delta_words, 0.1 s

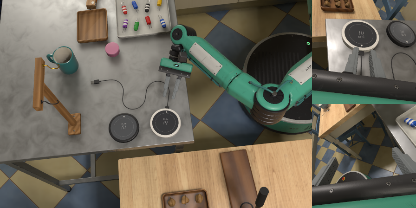R 85 1039 943, 12 50 -86, -93 36 8, 110. L -22 1094 488, -26 53 -81, -96 -9 25, 22. Camera 2011, -6 92 38, 100 6 0

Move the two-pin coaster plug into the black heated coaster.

R right 0 L left 1 down 5 near 4
